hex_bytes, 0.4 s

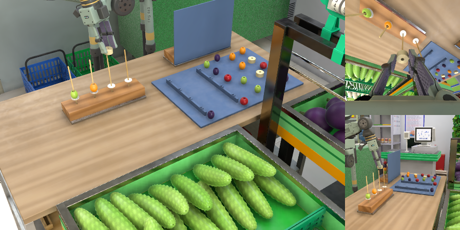R -232 697 1294, 25 96 -14, 47 0 88, 29. Base. Camera 934, -1 61 79, 100 1 0

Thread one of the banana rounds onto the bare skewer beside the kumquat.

87C7FE8BE800800800C88800800800
